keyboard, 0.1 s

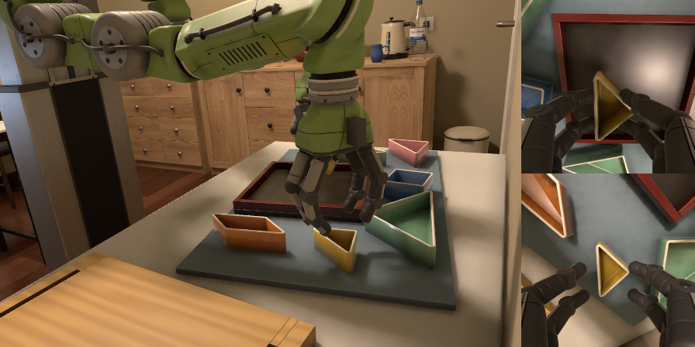R 80 240 499, 0 100 0, 90 0 43, 47, tips 18 -32 147, 18 32 147, -18 32 147, -18 -31 147. L 99 222 727, 0 100 0, -94 0 35, 24, tips 19 19 145, 18 -20 144, -18 -20 144, -18 20 145. Base. Camera 318, -3 33 94, 100 9 0

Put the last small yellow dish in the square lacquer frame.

R> d1 f9 x7 thumb 0 4 0 index 0 -5 0 middle 0 -5 0 ring 0 5 0 L> f8 x15
